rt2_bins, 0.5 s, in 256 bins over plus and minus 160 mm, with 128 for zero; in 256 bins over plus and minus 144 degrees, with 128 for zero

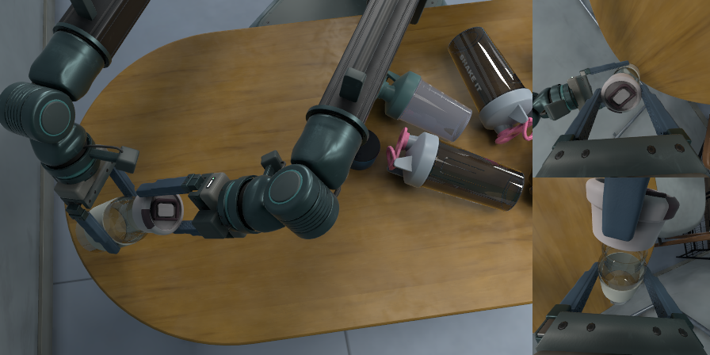R 901 97 102, 11 36 -93, 91 35 24, 73. L 857 157 175, 33 -71 -63, 7 68 -73, 67. Camera 943 400 868, -28 -21 -93, -60 80 0

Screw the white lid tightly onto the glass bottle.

0 128 128 128 128 128 128 53 131 125 126 129 128 128 73
